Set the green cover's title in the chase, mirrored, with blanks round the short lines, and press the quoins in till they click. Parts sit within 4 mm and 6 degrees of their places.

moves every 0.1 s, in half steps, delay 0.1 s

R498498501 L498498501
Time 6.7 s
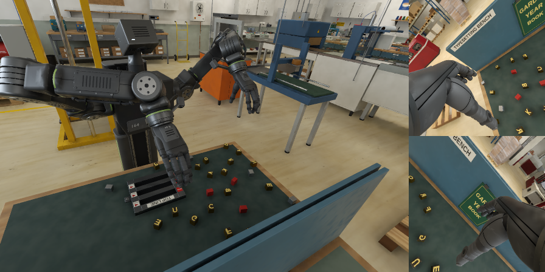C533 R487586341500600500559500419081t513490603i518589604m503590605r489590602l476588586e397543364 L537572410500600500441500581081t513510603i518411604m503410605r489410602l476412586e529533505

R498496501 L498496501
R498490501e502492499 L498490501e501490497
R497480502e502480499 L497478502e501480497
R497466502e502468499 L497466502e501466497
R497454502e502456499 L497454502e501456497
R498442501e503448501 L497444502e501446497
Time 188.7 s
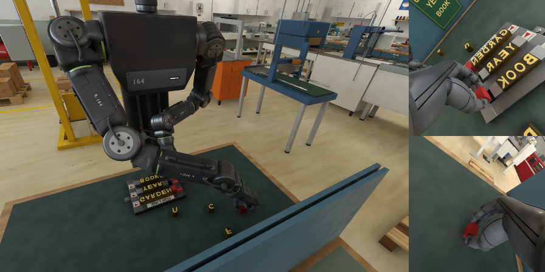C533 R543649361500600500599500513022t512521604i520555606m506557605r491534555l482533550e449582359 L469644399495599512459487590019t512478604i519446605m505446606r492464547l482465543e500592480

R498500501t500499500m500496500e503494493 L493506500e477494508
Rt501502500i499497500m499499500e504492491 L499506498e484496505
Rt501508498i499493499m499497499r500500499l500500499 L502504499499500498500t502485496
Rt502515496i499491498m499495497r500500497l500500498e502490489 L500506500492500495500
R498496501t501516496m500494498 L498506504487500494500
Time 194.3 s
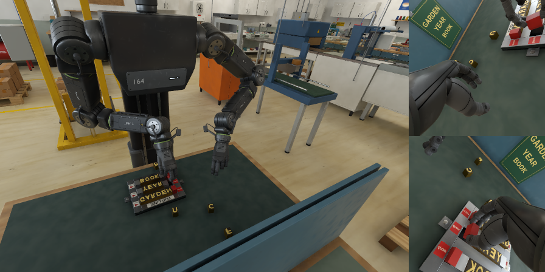C533 R474640389494599511544512411019t512522604i520553605m505555605r492536547l482535543e392594424 L519638399500600500517500599038t512486605i520436605m505436606r492466556l482467550e561565479

R502510499497510499500
R502516499497510499500
R499520498
R493518497
R490512495500502500500
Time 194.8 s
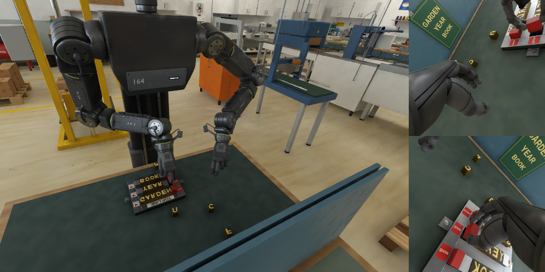C533 R475643389495599510540511409019t512522604i520553605m505555605r492536547l482535543e393593425 L519638399500600500517500599038t512486605i520436605m505436606r492466556l482467550e561565479

R491510496
R493508497
R498506497
R501504497
R501506497493500497500
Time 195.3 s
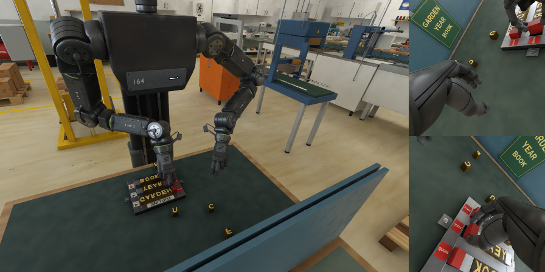C533 R473645389495599510539511409019t512522604i520553605m505555605r492536547l482535543e393594425 L519638399500600500517500599038t512486605i520436605m505436606r492466556l482467550e561565479

R498506501489500493500
R496508505483500492500
R495506508482500490500
R495506508
R498506504
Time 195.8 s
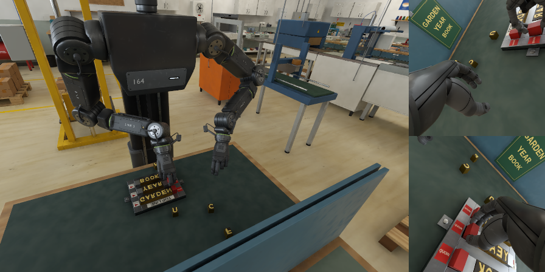C533 R474646389499600501540502408019t512522604i520553605m505555605r492536547l482535543e390592426 L519638399500600500517500599038t512486605i520436605m505436606r492466556l482467550e561565479

R498504501
hold
hold
hold
hold
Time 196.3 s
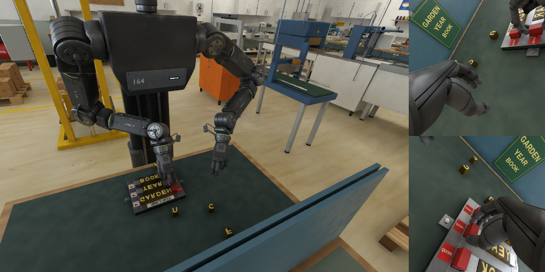C533 R474647389500600499540499408019t512522604i520553605m505555605r492536547l482535543e390592426 L519638399500600500517500599038t512486605i520436605m505436606r492466556l482467550e561565479

hold
hold
R499500498
hold
hold
hold
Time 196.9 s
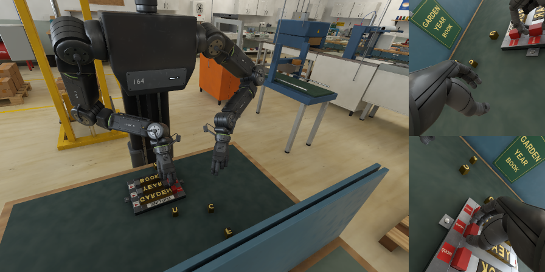C533 R474647389500600500540500408019t512522604i520553605m505555605r492536547l482535543e390592426 L519638399500600500517500599038t512486605i520436605m505436606r492466556l482467550e561565479

hold
R497502499t501507498i499495498m500498499 L493500497500502500500t500495500i500505500m500506500
Rt500501500i500499500m500499500 L490500495500506500500
Rt500499500i500501500m500501500 L486500492500510500500t500495500i500505500m500506500
Rt500499500i500502500m500502500 L480500491500512500500t500496500i500505500m500506500
Rt500498500i500502500m500503500 L475502487500516500500t500496500i500505500m500506500
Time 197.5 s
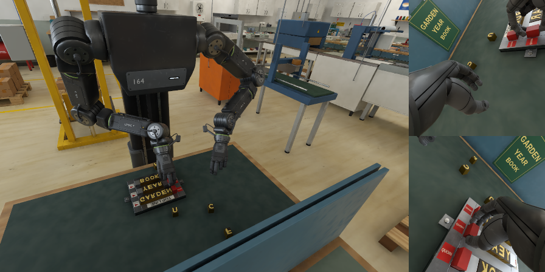C533 R474647389500600499540499408022t512520605i520554605m505555605r492536547l482535543e390592426 L517638398500600500521500598026t513481605i520441605m505443606r492466556l482467550e561566478

R499498498t500498500i500503500m500504500 L469502484500520500500t500496500i500505500m500506500
R499476498t500493500i500509500m500510500r500499503l500498502 L460502482500526500500t500495500i500505500m500506500
R497452495500496500500t501495500m500511501l500499502 L450504477500532500500t500495500i500505500m500506500
R481424481500484500500m500511500r500498506l501498505 L433504469500542500500t500495500i500505500m500506500
R460412464500468500500i500503500m500502500r500500504l500500503e443486481 L419506462500552500500t500495500i500505500m500506500
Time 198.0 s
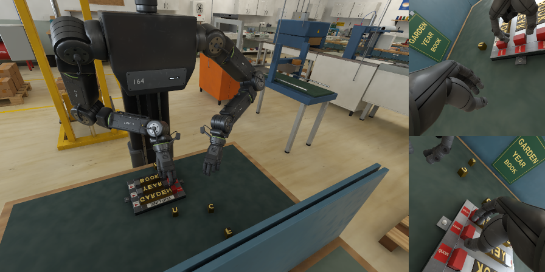C533 R473641389500600499542500409038t512514605i520563605m505566605r492535550l482534545e389592426 L509639394500600500538500592011t513474605i520449605m505452606r492466556l482467550e560571472

R433430439500448500500m500498500l500500502e405482432 L407504457500560500500t500495500i500505500m500506500
R413458418500430500500r500500502l500500501e369472372 L402502453500564500500t500495500i500505500m500505499
R401482404499418498500r500499503l501499503e349452314 L399500453500566500500t500495500i500505500
R398492399499412498500e349418281 L401500452500564500500t500495500i500505500
R397494397500412500500 L408504456500560500500t500495500
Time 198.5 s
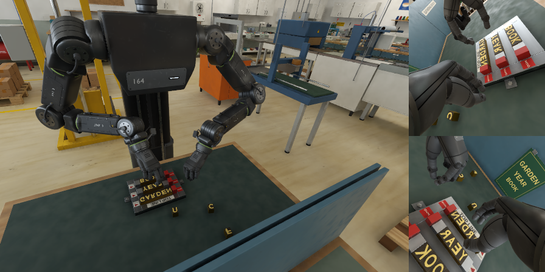C533 R457633374501600499578499437038t513514605i520564605m505565605r492534555l482533549e364585401 L491640386501600500573500569000t513467605i520456606m505458605r492466556l482467550e558581453

R395494398501412502500 L422506462500552500500t500495498i499503499m500502499l500500499
R394494399503412501500 L439508475501542502500t500490496i499505498m499504498r500500498l500500498
R394496399503414501500 L456508483501530502500t500492497m499503498
R396496400501422502500 L473504491501518502500t500495499i500503499m500502499r500500497l500500498
R402496401500430500500 Ll500500498
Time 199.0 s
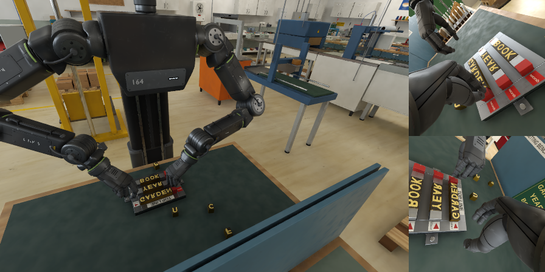C533 R437633356500600501600500494038t513514605i520564605m505564605r492534556l482533550e349554362 L479642380500600501589499546000t513464604i520458605m505459605r492466554l482467548e553585438

R408496407498438501500 L496500500498504501500i499502499r500500498
R418494415499440498500 Lr500499498l500499499
R432494430501444497500 Lt500496498
R449492445501454494500 Lr500499500
R468494464500466496500
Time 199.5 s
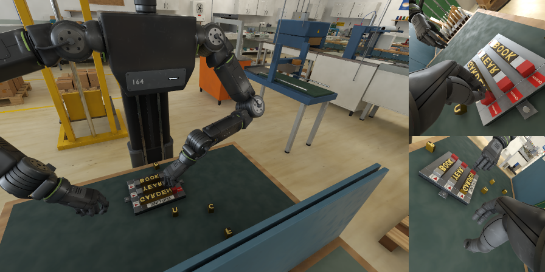C533 R421632339499600500594501534038t513514605i520564605m505564605r492534556l482533550e349542355 L478642379500600500590500545000t513465604i520458605m506458605r492465551l482466547e553585438

R481496481501480497500
Lt500495499
Lr500500499
hold
Ll500500499
hold
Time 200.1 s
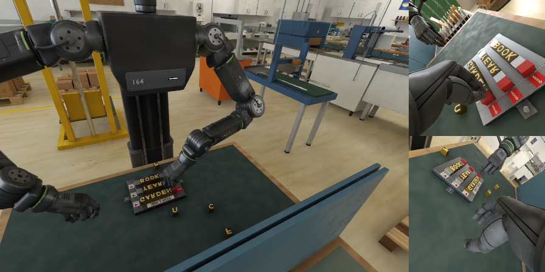C533 R418632336500600501591500542038t513514605i520564605m505564605r492534556l482533550e349542355 L478642379500600500589500545000t513465605i520458605m506458605r492465551l482466546e553585438

hold
hold
R503498505 L503500505
hold
hold
L502500503
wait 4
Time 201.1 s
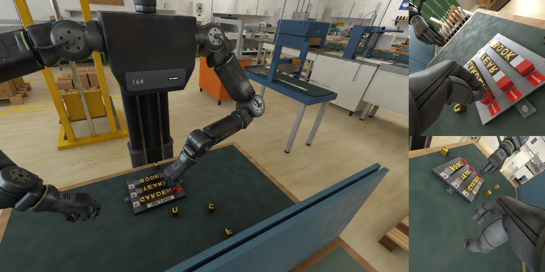C533 R419632337500600501591500542038t513514605i520564605m505564605r492534556l482533550e349542355 L478642380500600500589500545000t513465604i520458605m505458605r492465551l482466546e554585438

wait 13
Lt501496498m499502499
hold
hold
L501508502t500495499
L501516502m500502499
L499522503
L499522503
L502522503
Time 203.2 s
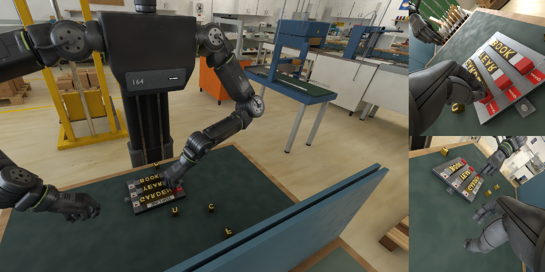C533 R419632337500600500591500542038t513514605i520564605m505564605r492534556l482533550e349542355 L478644380500600500589500545000t513465605i520458605m505459605r492465551l482466546e553586438

L502528503t501490496i498505498m500504498
L501528502t501485493i498507497m500506497r499500499l500500499
L501526502r499499498l500499498
L501514502t502485494m499506497
L501504502r500499498
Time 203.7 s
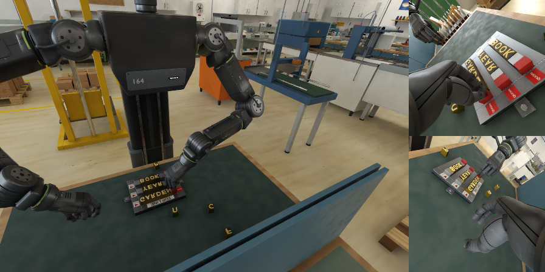C533 R419632337500600500591500542038t513514605i520564605m505564605r492534556l482533550e350543355 L478644380500600500590500545000t513465604i520459605m506460604r491465549l482466544e553586438

L500492504r500499498l500499499
L497482507
L489480524
R500498504 L480484543
L473492558
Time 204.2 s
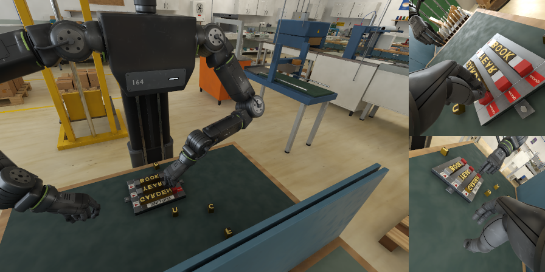C533 R419632336500600501591500542038t513514605i520564605m505564605r492534556l482533550e349542355 L477642382500600500589500545000t513463604i520459605m505460604r491464547l481465543e553586440

L472498560
L480508546
L488518529l500500499
L494522513t501491496i498505498m500504498r500499499
L499524506t500498500i499502500m500501500r500500499
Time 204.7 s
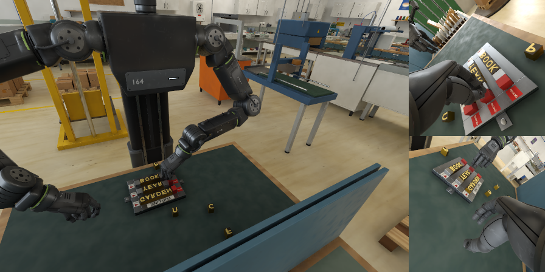C533 R419632337500600501591500542038t513514605i520564605m505564605r492534556l482533550e349543355 L473644390500600500589500545000t513463604i520458605m505460604r491464547l481465543e551587445

L499522503t499498499m499500500r500501501l501501501
L502526503t500492497i498504498m499503498r500501502l501501502
L502526503t501490496i498505498
Lt502486494i498507497m500506497
L504516502r500500499l500500499
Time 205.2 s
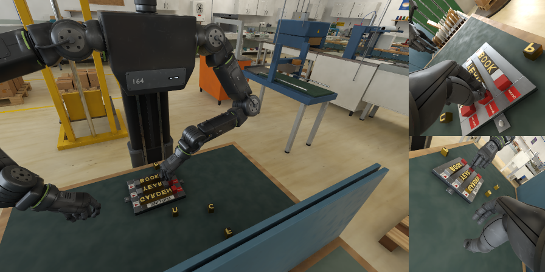C533 R419632337500600500591500542038t513514605i520564605m505564605r492534556l482533550e350543355 L473644390499600499589501545000t512464604i520458605m505460604r491464549l482466544e551587445

L504504502
L502492503
L502482506r500499499
L492482524l500499500
L482486542
